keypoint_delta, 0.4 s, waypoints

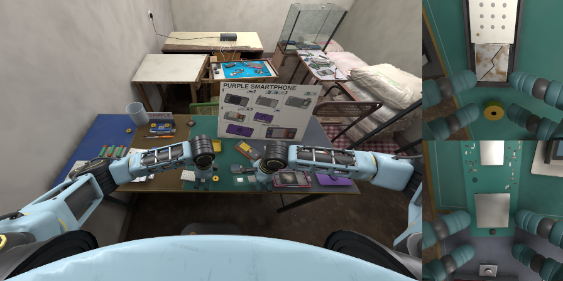R 198 599 214, -1 100 2, -10 -2 99, 36, tips 19 -26 111, 19 26 111, -19 26 111, -19 -26 110. L -25 573 214, 0 100 0, 16 0 99, 26, tips 19 21 109, 19 -21 109, -19 -21 109, -19 21 109. Base. Head 0 55. Camera 594, 0 82 57, 100 0 0

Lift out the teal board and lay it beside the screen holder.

R500487498500499497500499506t500499501i500500500r500499501 L500500500501500504500500495t500500500i500500500m500500500r500500500 B500500500
